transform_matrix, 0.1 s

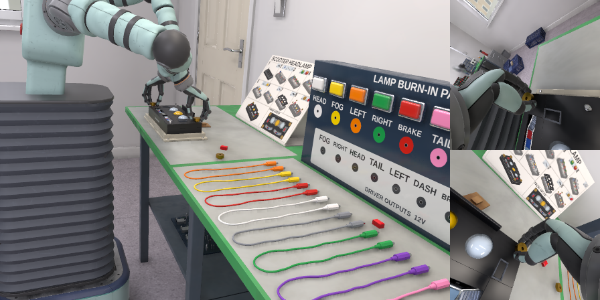R 444 -176 69, 0 1 -100, 99 -14 -1, 17, tips 13 23 104, 18 52 105, 4 53 105. L 352 76 68, -4 1 -100, 71 -70 -3, 16, tips 15 -25 104, 18 -53 105, 4 -54 105. Base. Camera 15 -1381 381, 39 87 -31, 92 -39 7
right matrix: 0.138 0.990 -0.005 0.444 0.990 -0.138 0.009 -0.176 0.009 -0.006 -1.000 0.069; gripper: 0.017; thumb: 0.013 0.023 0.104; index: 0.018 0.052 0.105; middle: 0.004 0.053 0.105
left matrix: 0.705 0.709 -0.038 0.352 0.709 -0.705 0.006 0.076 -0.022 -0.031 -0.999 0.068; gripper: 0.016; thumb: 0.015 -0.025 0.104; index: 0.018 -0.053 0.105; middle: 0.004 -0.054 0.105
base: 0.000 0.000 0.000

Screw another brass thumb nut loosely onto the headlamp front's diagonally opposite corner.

right matrix: 0.042 0.999 0.003 0.443 0.999 -0.042 0.002 -0.178 0.002 0.003 -1.000 0.069; gripper: 0.019; thumb: 0.012 0.021 0.104; middle: 0.004 0.054 0.105
left matrix: 0.647 0.762 -0.040 0.350 0.762 -0.647 0.004 0.074 -0.023 -0.033 -0.999 0.069; gripper: 0.018; thumb: 0.014 -0.024 0.104; middle: 0.004 -0.055 0.105
